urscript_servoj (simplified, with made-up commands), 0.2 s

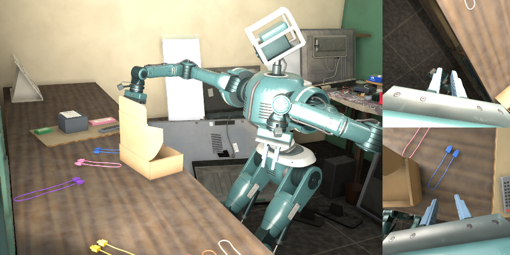R joints 116 75 -113 91 96 -79 -1, 483 -458 946, 23 6 -97, 26 -97 0, 40. L joints 84 81 -65 129 -84 100 -97, 349 327 977, 13 -1 -99, 57 -82 8, 22. Torso joints 323. Base. Camera 1265 1240 1516, -52 -79 -31, -84 54 3
right: servoj([2.0304, 1.3166, -1.9751, 1.5853, 1.6841, -1.3706, -0.0116])
right: rq_move(162)
left: servoj([1.4663, 1.4147, -1.1348, 2.2444, -1.4705, 1.7453, -1.6997])
left: rq_move(204)
set_torso([0.323])
set_base([0.000, 0.000, 0.0000])

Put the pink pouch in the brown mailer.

right: servoj([2.0295, 1.3154, -1.9754, 1.5838, 1.6846, -1.3695, -0.0121])
left: servoj([1.4659, 1.4131, -1.1354, 2.2426, -1.4712, 1.7458, -1.7000])
set_base([-0.006, -0.031, 0.0308])
